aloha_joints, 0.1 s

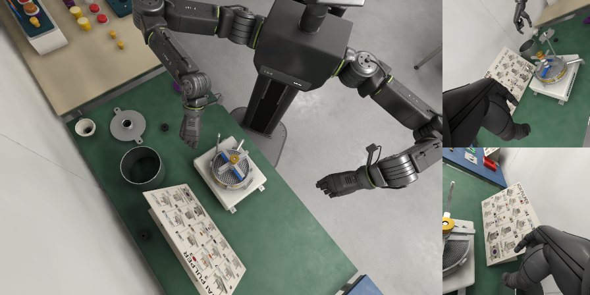R joints 119 64 -114 127 72 -60 54, 479 -202 1062, 0 0 -100, 97 26 0, 25, tips 12 13 104, 13 66 105, 6 37 62, -9 34 56, -18 33 50. L joints 83 71 -66 112 106 -72 -18, 464 238 1102, 0 0 -100, -50 87 0, 22, tips 12 -15 104, 12 -63 105, 5 -36 62, -8 -34 55, -18 -33 50. Torso joints 733. Base. Camera 767 -51 1844, -36 -7 -93, -38 92 7
[1.457, 1.236, -1.152, 1.963, 1.852, -1.252, -0.319, 0.27, 0.012, -0.015, 0.104, 0.012, -0.063, 0.105, 0.005, -0.036, 0.062, -0.008, -0.034, 0.055, -0.018, -0.033, 0.050, 2.080, 1.123, -1.987, 2.219, 1.254, -1.053, 0.944, 0.31, 0.012, 0.013, 0.104, 0.013, 0.066, 0.105, 0.006, 0.037, 0.062, -0.009, 0.034, 0.056, -0.018, 0.033, 0.050, 0.733, 0.000, 0.000, 0.000]

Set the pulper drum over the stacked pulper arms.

[1.455, 1.242, -1.151, 1.964, 1.855, -1.252, -0.324, 0.28, 0.012, -0.015, 0.104, 0.012, -0.063, 0.105, 0.005, -0.036, 0.062, -0.008, -0.034, 0.055, -0.018, -0.033, 0.050, 2.081, 1.118, -1.985, 2.223, 1.253, -1.056, 0.951, 0.32, 0.012, 0.013, 0.104, 0.012, 0.066, 0.105, 0.006, 0.037, 0.061, -0.009, 0.034, 0.055, -0.017, 0.033, 0.049, 0.733, 0.016, -0.052, -0.046]
